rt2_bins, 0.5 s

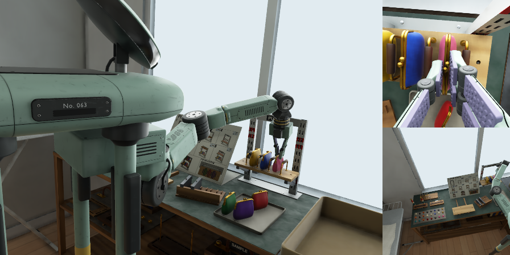R 919 26 982, 28 10 -96, 28 -96 -2, 8. Base. Camera -165 -648 1354, 63 74 -23, 77 -64 6

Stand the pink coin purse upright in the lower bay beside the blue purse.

0 128 128 124 128 128 128 240 128 128 128
